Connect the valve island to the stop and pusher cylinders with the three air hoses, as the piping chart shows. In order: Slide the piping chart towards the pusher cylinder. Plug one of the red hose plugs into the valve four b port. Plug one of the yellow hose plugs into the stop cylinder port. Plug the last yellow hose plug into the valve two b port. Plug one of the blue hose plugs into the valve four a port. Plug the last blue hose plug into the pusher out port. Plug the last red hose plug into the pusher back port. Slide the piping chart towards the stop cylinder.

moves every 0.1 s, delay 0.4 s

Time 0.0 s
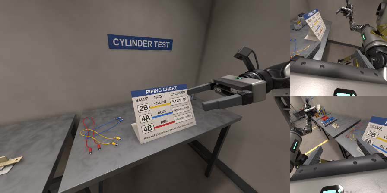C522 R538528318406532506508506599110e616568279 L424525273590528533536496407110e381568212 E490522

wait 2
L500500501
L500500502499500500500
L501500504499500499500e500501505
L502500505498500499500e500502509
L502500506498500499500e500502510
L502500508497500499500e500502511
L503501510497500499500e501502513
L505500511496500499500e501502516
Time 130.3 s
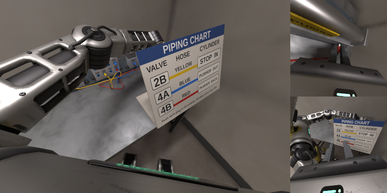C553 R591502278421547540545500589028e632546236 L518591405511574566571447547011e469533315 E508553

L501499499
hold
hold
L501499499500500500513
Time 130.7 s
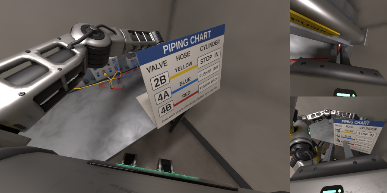C553 R591502278421547540545500589028e632546235 L519591405509573568570447547011e468532314 E508553

hold
L500500499
hold
hold
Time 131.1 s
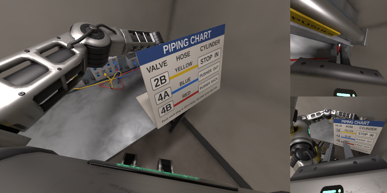C553 R591502278421547540545500589028e632546235 L519591405509573568570447547014e468531314 E508553

hold
L501491490
L502481480500501500500e481470504
L504472475500505500500e478463503
L507470476499510500500
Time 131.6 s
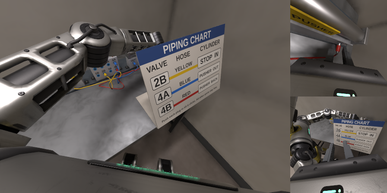C553 R591502278421547540545500589028e632546235 L519591404509573568570447547024e468531315 E508553

L510470479499515501500
L512470482499518501500
L512470484499519500500
L512470485500519500500
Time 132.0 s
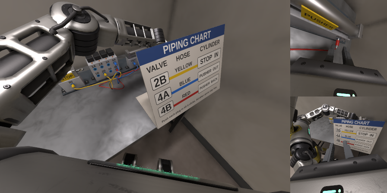C553 R591502278421547540545500589028e632546235 L520585399510572568571447546024e462521316 E508553

L512471485500519500500
L512471484499519500500
L511471484499519500500
L511471484500520500500
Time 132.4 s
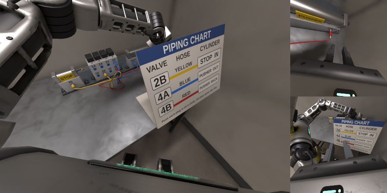C553 R591502278421547540545500589028e632546235 L525570390527573563581448527024e453512315 E508553

L510471484500520501500
L510471484500519501500
L511472484500519500500
L511472483500519500500
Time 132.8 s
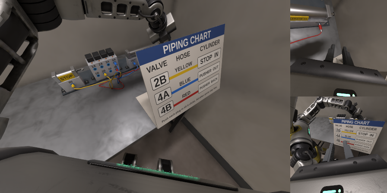C553 R591502278421547540545500589028e632546235 L530558383543573553585448503024e446509314 E508553

L511472482500519501500
L511473480500519501500
L512475478500519500500
L512477476500519500500
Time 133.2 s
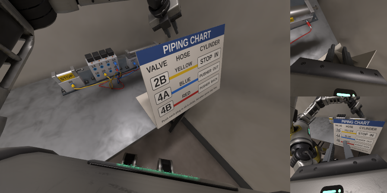C553 R591502278421547540545500589028e632546235 L534545376556574538583448479024e444508314 E508553

L512479474500519501500
L513481472500519501500
L513485470500519500500
L513487469500519500500
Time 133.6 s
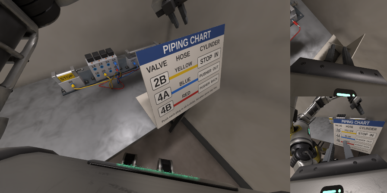C553 R591502278421547540545500589028e632546235 L539534368564574521574449457024e447507314 E508553

L512490469500519500500
L513492468500518500500
L511495472500516500500
L508496476500513501500
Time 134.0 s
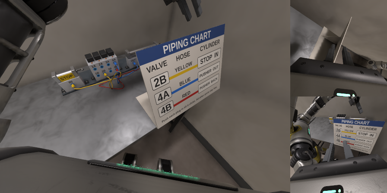C553 R591502278421547540545500589028e632546235 L545525356567575503559450437024e453506314 E508553

L505498484500509501500
L503498490500506500500
L502499495
hold
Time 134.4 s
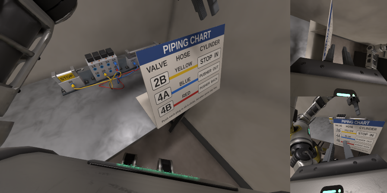C553 R591502278421547540545500589028e632546235 L550522343565575486541450424024e458505313 E508553

hold
hold
B500500505
B500500517
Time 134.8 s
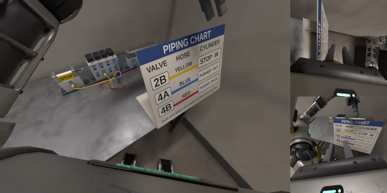C553 R591502278421547540545500589028e632546235 L552521338563575479533450420024e461505312 E508553

B500500534
R499500501 B500500550
L498500501 B500500561
R499500501 B500500565
B500500563
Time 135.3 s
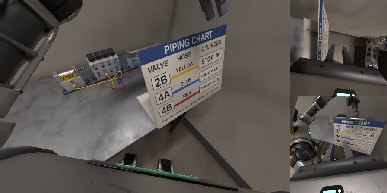C553 R591502278421547540545500589028e631546236 L552521338563575479533450420024e461505313 E508553

B500500554
B500500541
B500500524
R501500499
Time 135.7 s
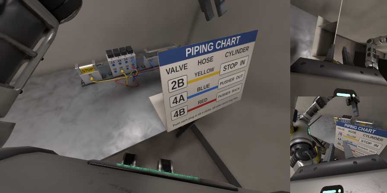C553 R591502278421547540545500589028e632546235 L552521338563575479534450420024e460505312 E508553

L502500499
R501500499
hold
hold
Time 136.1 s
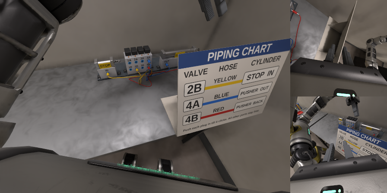C553 R591502278421547540545500589028e632546235 L552521338563575479533450420024e461505312 E508553

hold
hold
L504506492500503500526
L509512483500506500500
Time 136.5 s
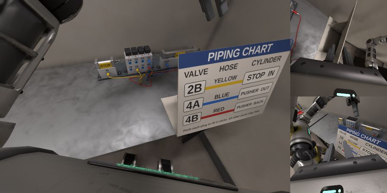C553 R591502278421547540545500589028e632546235 L552521337563575479533450420024e461505312 E508553

L514518476500508500500
L516521474500509500500
L517523478500507500500
L518523484
L518523488
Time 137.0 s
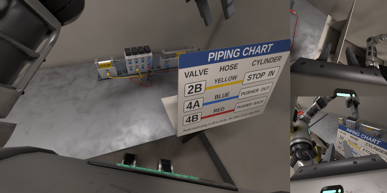C553 R591502278421547540545500589028e632546235 L554523334562575477530450419050e461506313 E508553

L518523490
L515519492
L511514495
L506508497
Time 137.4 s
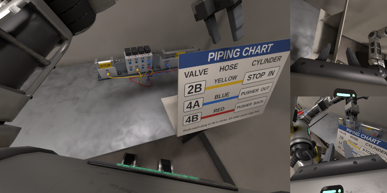C553 R591502278421547540545500589028e632546235 L561533325559575471522450416050e465511313 E508553

hold
hold
L500499500500500500460
L500499500500500500460
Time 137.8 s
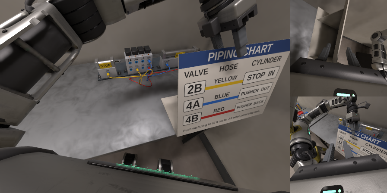C553 R591502278421547540545500589028e632546235 L568541322559575471522450416050e469515313 E508553

L500500500500500500460
L500500500500500500488
hold
hold
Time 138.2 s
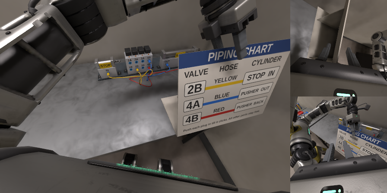C553 R591502278421547540545500589028e632546235 L569542321559575471522450416042e470515313 E508553

L487500499
L472500498
L461500498
L457500497
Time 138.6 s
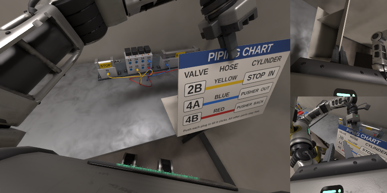C553 R591502278421547540545500589028e632546235 L569542321560575471522450416003e470515313 E508553

L456500497
L455500497
L455500497
L455500496
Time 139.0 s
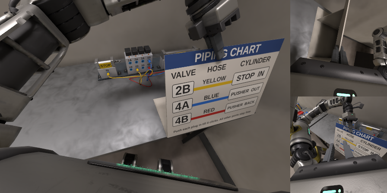C553 R591502278421547540545500589028e632546235 L556542320560575471523450416003e459516315 E508553

L455500496500500500500
L455500496
L455500497e459503487
L455500497e462501485
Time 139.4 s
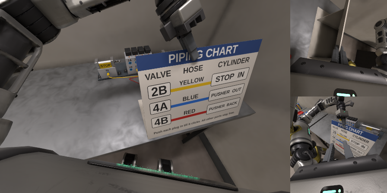C553 R591502278421547540545500589028e632546235 L537542319560575471523450416003e439517316 E508553

L455500497
L456500497
L456500497
L456500497
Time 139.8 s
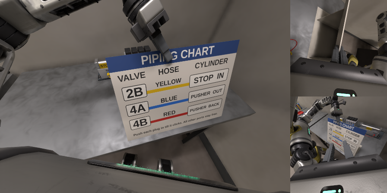C553 R591502278421547540545500589028e632546235 L518542317560575472523450416003e421519311 E508553

L455500497
L455500497
L456500496
L456500496
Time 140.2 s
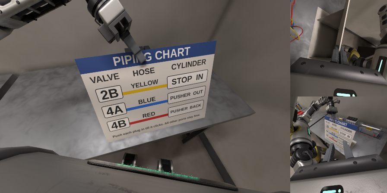C553 R591503278421547540545500589028e632546235 L499542315560575472523450416003e405522302 E508553

L456500497
L456500497
L459500497
L464500497
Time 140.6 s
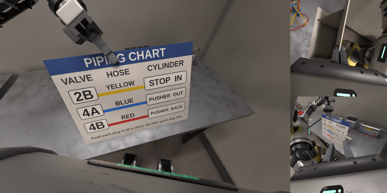C553 R591503278421547540545500589028e632546236 L480542313560575471523450416003e392524291 E508553

L474500499
L484500500
L493500500
hold
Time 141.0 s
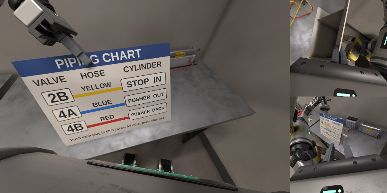C553 R591503278421547540545500589028e632546236 L461542311560575471523450416003e384526278 E508553

L499500500
hold
hold
hold
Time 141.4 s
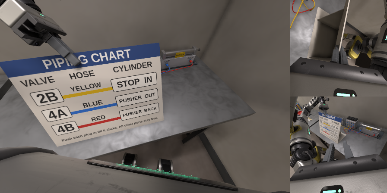C553 R591503278421547540545500589028e632546235 L455542311560575472523450416003e381526273 E508553

L500500500500500500537
hold
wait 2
L497495502
L490486505
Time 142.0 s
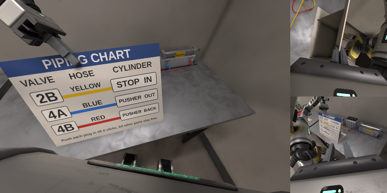C553 R591503278421547540545500589028e632546235 L455542311560575472523450416003e381526273 E508553

L483475508
L481464509e505489508
L485458508e507485511
L493457504e509486514
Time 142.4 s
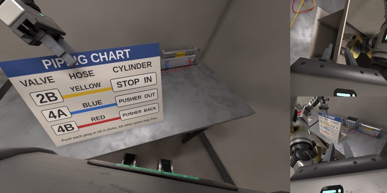C553 R591503278421547540545500589028e632546235 L455541311560575472523450416040e381526273 E508553

L499463501
L500472500
L500483499
L500493499
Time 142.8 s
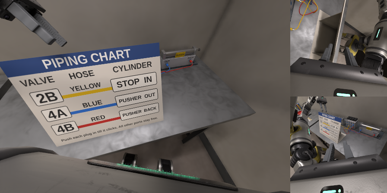C553 R591502278421547540545500589028e632546235 L448529314560575472523450416040e383522276 E508553

hold
L500500501
hold
hold
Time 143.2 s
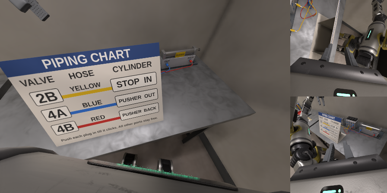C553 R591502278421547540545500589028e632546235 L447515315560575472523450416040e386518281 E508553

hold
hold
hold
hold
